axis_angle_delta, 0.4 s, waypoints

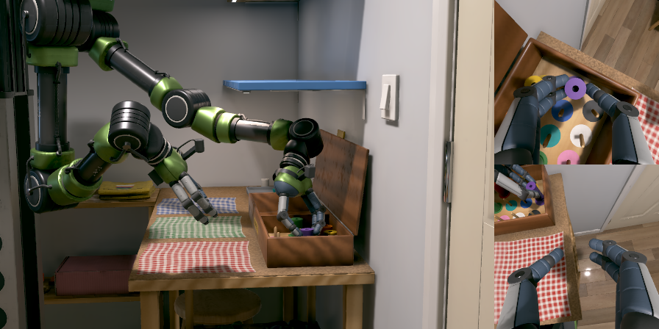R 394 -360 144, 61 -4 -79, -8 -100 -1, 38, tips 0 -29 146, 12 27 146, -12 27 147. L 612 -256 71, 19 -46 -87, -92 -38 0, 23, tips 0 20 146, 12 -19 147, -12 -20 146. Base. Camera 383 -1587 410, 7 99 -14, 100 -8 -1

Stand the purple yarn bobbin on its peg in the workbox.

right position: 0.0 0.1 0.0; rotation: -0.72 -0.41 -0.56 0.4; gripper: 3.9; thumb: 0.0 0.0 0.0; index: 0.0 0.1 0.0; middle: 0.0 0.0 0.0
left position: 0.0 0.0 0.0; rotation: -1.00 0.01 0.05 0.4; gripper: 3.4; thumb: 0.0 0.6 0.0; index: 0.0 -0.6 0.0; middle: 0.0 -0.6 0.0
base: 0.0 0.1 0.0
